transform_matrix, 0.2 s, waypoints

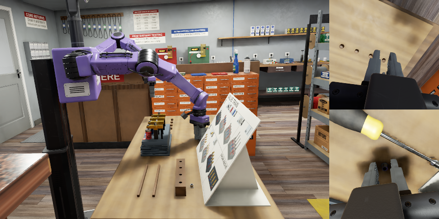R 610 -205 27, 0 0 -100, 41 -91 0, 26. L 434 183 196, 0 0 -100, 7 100 0, 17. Base. Camera 231 -1293 474, 18 95 -25, 98 -20 -5
right matrix: 0.913 0.407 -0.001 0.610 0.407 -0.913 -0.003 -0.205 -0.002 0.002 -1.000 0.027; gripper: 0.026
left matrix: -0.997 0.072 -0.001 0.434 0.072 0.997 -0.001 0.183 0.001 -0.001 -1.000 0.196; gripper: 0.017
base: 0.000 0.000 0.000

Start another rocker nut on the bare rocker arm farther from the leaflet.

right matrix: 0.914 0.407 0.000 0.610 0.407 -0.914 -0.002 -0.205 -0.001 0.002 -1.000 0.027; gripper: 0.000
left matrix: -0.997 0.071 -0.001 0.434 0.071 0.997 -0.001 0.183 0.001 -0.001 -1.000 0.196
